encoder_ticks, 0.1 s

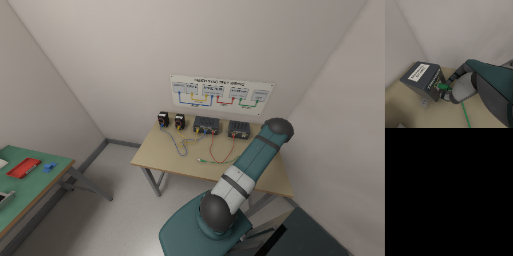R joints 79 60 87 -16 73, 235 -693 45, 66 -36 -66, -63 -75 -22, 10, tips 15 29 124, 15 65 125, 6 43 70. Torso joints 635. Base. Head -32 44. Camera 9 129 810, 60 -38 -70, -54 -84 0
2944,2731,3042,1862,2876,10,15,29,124,15,65,125,6,43,70,635,0,0,2048,1680,2554

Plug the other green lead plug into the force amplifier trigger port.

2950,2712,3067,1856,2875,14,15,26,124,15,68,125,6,43,72,635,0,0,2048,1680,2553
